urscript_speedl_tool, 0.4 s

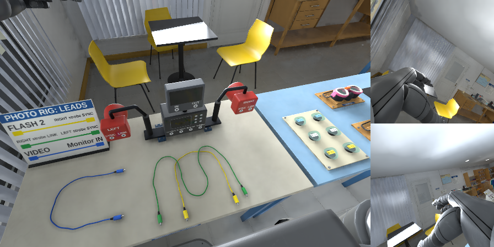R 352 -13 291, -52 37 77, 67 -38 64, 81, tips 13 -10 103, 18 89 104, 3 90 105, -11 90 102, -24 88 86. L -181 55 328, 81 20 55, 52 18 -84, 61, tips 13 11 103, 13 -89 104, 5 -36 63, -8 -34 56, -18 -32 50. Base. Head -15 50. Camera 684, 0 77 64, 100 0 0

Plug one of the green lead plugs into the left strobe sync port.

speedl(in_tool([-0.006, 0.008, 0.005, 0.00, 0.00, 0.00]), a=5) # right
rq_move(0) # right
set_thumb([0.000, 0.000, 0.000]) # right
set_index([0.000, 0.000, 0.000]) # right
set_middle([0.000, 0.000, 0.000]) # right
set_ring([0.000, 0.000, 0.000]) # right
set_little([0.000, 0.000, 0.000]) # right
speedl(in_tool([-0.001, -0.004, 0.009, 0.00, 0.00, 0.00]), a=5) # left
rq_move(63) # left
set_thumb([0.000, 0.000, 0.000]) # left
set_index([0.000, 0.000, 0.000]) # left
set_middle([0.000, 0.000, 0.000]) # left
set_ring([0.000, 0.000, 0.000]) # left
set_little([0.000, 0.000, 0.000]) # left
set_base([-0.001, 0.001, 0.000])
set_head([0.00, 0.00])
